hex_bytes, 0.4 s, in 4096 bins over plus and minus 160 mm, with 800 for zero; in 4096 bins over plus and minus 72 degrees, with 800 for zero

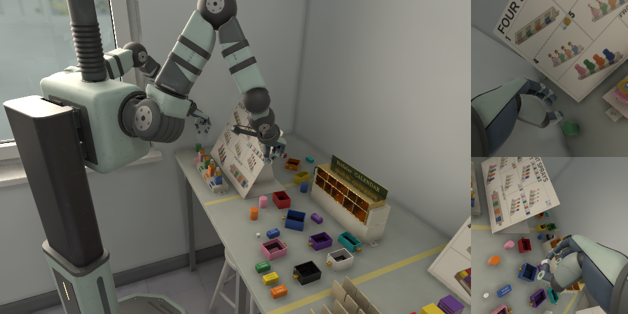R 120 457 854, 1 100 -1, 57 0 82, 3, tips 15 28 90, 16 48 92, 6 38 54, -8 35 49. L -146 583 1399, 0 100 -1, -91 0 -42, 22, tips 12 -22 104, 20 -57 106, 5 -57 105, -8 -33 56. Base. Camera 708, 1 46 89, 100 -2 0

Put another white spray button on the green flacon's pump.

8508868668018017D2FF4800800800800800800800800800800800800800800800800800800B9D800800800800800800800800800800800800800800800
